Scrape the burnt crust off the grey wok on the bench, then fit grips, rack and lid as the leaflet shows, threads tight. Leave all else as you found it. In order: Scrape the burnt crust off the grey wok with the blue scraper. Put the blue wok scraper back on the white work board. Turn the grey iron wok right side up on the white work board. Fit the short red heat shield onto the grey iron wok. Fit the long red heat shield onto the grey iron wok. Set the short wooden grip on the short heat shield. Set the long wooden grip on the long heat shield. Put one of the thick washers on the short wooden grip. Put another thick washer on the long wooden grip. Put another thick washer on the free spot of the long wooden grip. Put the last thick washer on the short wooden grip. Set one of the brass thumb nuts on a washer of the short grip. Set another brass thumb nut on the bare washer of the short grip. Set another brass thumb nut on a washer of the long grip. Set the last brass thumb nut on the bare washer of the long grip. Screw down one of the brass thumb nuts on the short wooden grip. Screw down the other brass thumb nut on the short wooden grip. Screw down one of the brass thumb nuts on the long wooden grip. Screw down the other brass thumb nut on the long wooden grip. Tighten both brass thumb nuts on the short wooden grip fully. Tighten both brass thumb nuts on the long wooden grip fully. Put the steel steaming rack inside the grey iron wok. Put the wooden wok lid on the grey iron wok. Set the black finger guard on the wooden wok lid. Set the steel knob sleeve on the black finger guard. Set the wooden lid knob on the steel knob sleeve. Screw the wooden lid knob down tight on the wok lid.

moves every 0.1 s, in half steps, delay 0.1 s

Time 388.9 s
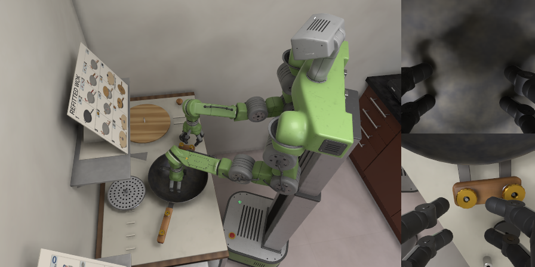C551 R492799480500600500405500530035t519474646i518525646m482525646r482475647e569742483 L473824430500600500519500598070t518543647i518458646m482457647r482543646e542745401

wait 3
R500502500 Lr500502501
hold
Li500501500
hold
hold
R496500499500494500500 Li500500501
R493500499500484500500
R489500498500468500500
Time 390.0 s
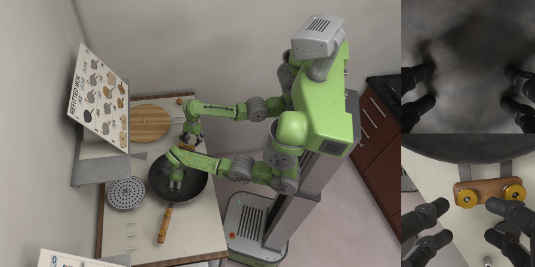C551 R492799480499600500404500528035t519474646i518525646m482525646r482475647e568743483 L473824430500600500519500598070t518543647i518458647m482457647r482543646e542745401

R483500498500454500500
R477500498500440500500 Lm500499500
R474500498501432499500
R473500499501426499500 Li500499500
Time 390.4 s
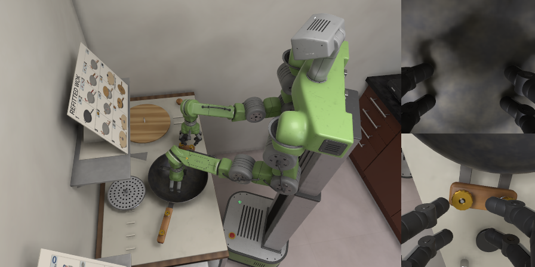C551 R489799479500600499400500499035t519474646i518525646m482525646r482475647e565743483 L473824430499600500519500598070t518543647i518458647m482457647r482543646e542745401

R473500499500426500500
R473500499499426501500 Lm500499501
R473498499500426500500 Lr500502502
R473498499500426500500
